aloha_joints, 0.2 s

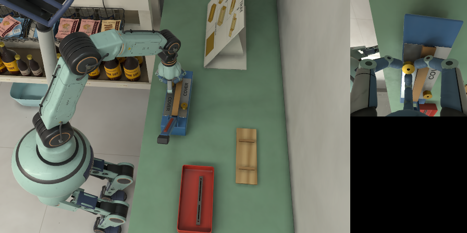R joints -37 14 99 -9 59 68, 375 272 76, 0 -1 -100, 89 -46 0, 29, tips 0 -22 132, 20 10 132, -20 11 132. Torso joints 144. Base. Camera 512 -677 1334, -7 53 -84, 100 8 -4
[-0.640, 0.237, 1.730, -0.149, 1.022, 1.181, 0.20, 0.000, -0.022, 0.132, 0.020, 0.010, 0.132, -0.020, 0.011, 0.132, 0.144, 0.000, 0.000, 0.000]

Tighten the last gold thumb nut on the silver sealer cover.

[-0.641, 0.234, 1.735, -0.151, 1.016, 0.701, 0.21, 0.000, -0.022, 0.132, 0.021, 0.010, 0.132, -0.020, 0.011, 0.132, 0.144, 0.000, 0.000, 0.000]
